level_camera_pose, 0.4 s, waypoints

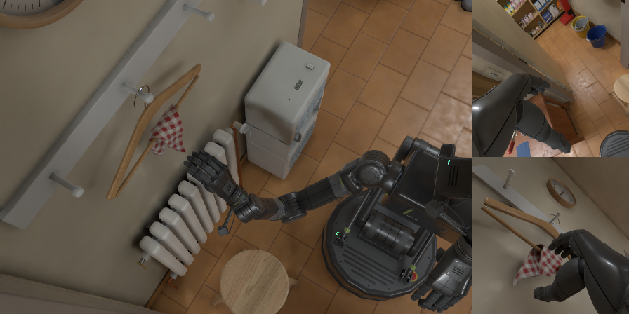R -182 1201 435, -83 -12 54, 10 -99 -7, 74, tips 15 3 125, 21 92 126, 4 92 125, -12 91 122, -28 93 108. L 377 1054 121, 5 100 8, 52 -9 85, 96, tips 15 12 123, 21 -106 124, 4 -106 125, -13 -107 122, -28 -104 102. Camera 2447, -4 93 36, 100 5 0
R454800359417488554510401493074t500500500i500500500m500500500r500500500l500500500 L594764280505600508552491585096t500500500i500500500m500500500r500500500l500500500

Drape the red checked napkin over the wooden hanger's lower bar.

R470799354420497560502400499096t500485498i500513499m500514500r500516500l500511495 L594764280505600507552491585096
